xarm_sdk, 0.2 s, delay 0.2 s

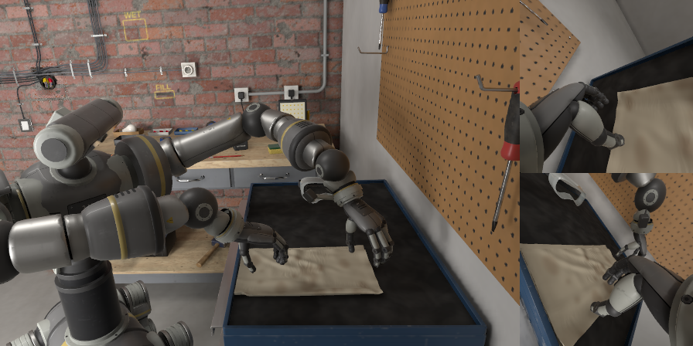R 645 208 61, 9 15 -98, 30 94 17, 43, tips 13 12 105, 18 67 105, 3 67 106, -11 68 102, -23 69 92. L 768 383 50, 8 1 -100, -99 14 -7, 60, tips 12 -3 104, 18 -75 105, 4 -76 105, -11 -76 102, -23 -74 92. Camera 1143 -222 508, -71 61 -36, 67 74 -5
right.set_servo_cartesian([645.5, 208.2, 60.8, 169.9, 2.4, 161.7])
right.set_gripper_position(452)
right.move_thumb(13.1, 11.6, 104.8)
right.move_index(17.6, 67.2, 105.2)
right.move_middle(3.5, 66.9, 105.5)
right.move_ring(-10.6, 67.6, 102.0)
right.move_little(-23.2, 69.1, 91.8)
left.set_servo_cartesian([767.7, 383.1, 50.1, -175.8, 1.0, -97.9])
left.set_gripper_position(631)
left.move_thumb(12.3, -3.1, 104.3)
left.move_index(17.6, -75.4, 105.3)
left.move_middle(3.8, -75.6, 105.0)
left.move_ring(-10.8, -76.3, 102.4)
left.move_little(-22.6, -74.2, 91.9)

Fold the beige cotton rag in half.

right.set_servo_cartesian([645.5, 208.3, 60.6, 169.9, 2.4, 161.7])
right.set_gripper_position(450)
right.move_thumb(13.7, 11.2, 105.0)
right.move_index(17.7, 67.5, 105.2)
right.move_middle(3.4, 66.8, 105.5)
right.move_ring(-10.6, 67.4, 102.0)
right.move_little(-22.9, 69.9, 91.8)
left.set_servo_cartesian([791.9, 369.3, 48.7, -174.0, 1.5, -114.7])
left.set_gripper_position(634)
left.move_thumb(12.5, -2.8, 104.3)
left.move_index(17.6, -75.6, 105.3)
left.move_ring(-10.8, -75.3, 102.4)
left.move_little(-23.5, -76.8, 90.7)
